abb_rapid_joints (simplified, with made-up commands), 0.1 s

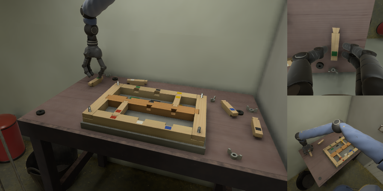R joints 82 9 -109 62 -69 2 63, 891 12 66, 0 0 -100, 13 99 0, 43, tips 0 -33 176, 15 32 178, -15 32 178. Torso joints 911. Base. Camera -142 -558 499, 87 22 -45, 26 -97 3
MoveAbsJ [81.6,8.8,-108.5,62.2,-68.7,1.6,62.5], v10, fine, tool0;
g_MoveTo 42.8;
Set_thumb [0.0,-33.3,176.2];
Set_index [15.2,31.8,177.8];
Set_middle [-15.2,32.1,177.9];
Set_torso [910.8];
Set_base [0.0,0.0,0.0];

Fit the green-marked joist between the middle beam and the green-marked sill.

MoveAbsJ [80.8,8.4,-108.8,61.0,-68.0,1.4,61.9], v60, fine, tool0;
g_MoveTo 42.9;
Set_thumb [0.0,-33.4,176.1];
Set_index [15.2,31.2,177.8];
Set_middle [-15.2,32.2,177.9];
